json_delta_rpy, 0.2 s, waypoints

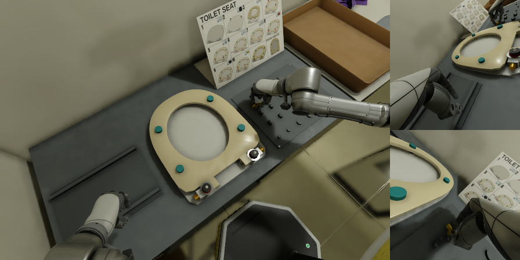R 560 -230 18, 3 0 -100, 96 28 3, 4, tips 16 34 135, 17 61 136, 7 48 72, -11 44 63. L 463 384 105, 0 0 -100, -87 50 0, 5, tips 16 -35 135, 17 -65 135, 7 -47 81, -11 -43 71. Base. Camera 295 226 711, 40 -22 -89, -56 -83 -4

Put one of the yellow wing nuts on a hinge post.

{"right": {"position": {"x": -2.5, "y": 6.9, "z": 21.6}, "rotation": {"roll": 0.1, "pitch": -0.3, "yaw": -0.1}, "grip": 0.00, "thumb": {"thumb_x": 1.9, "thumb_y": 18.4, "thumb_z": -5.1}, "index": {"index_x": 2.0, "index_y": -14.5, "index_z": -5.5}, "middle": {"middle_x": 0.0, "middle_y": 0.0, "middle_z": -3.0}, "ring": {"ring_x": 0.0, "ring_y": 1.0, "ring_z": -2.0}}, "left": {"position": {"x": 0.3, "y": -0.3, "z": 0.4}, "rotation": {"roll": 0.1, "pitch": 0.1, "yaw": 0.9}, "grip": 0.06, "thumb": {"thumb_x": 0.1, "thumb_y": 0.9, "thumb_z": -0.3}, "index": {"index_x": -0.2, "index_y": 0.0, "index_z": 0.1}, "middle": {"middle_x": 0.0, "middle_y": 0.1, "middle_z": 0.2}, "ring": {"ring_x": 0.0, "ring_y": -0.2, "ring_z": -0.6}}, "base": {"forward": 0.4, "left": 0.4, "turn_left": -0.1}}
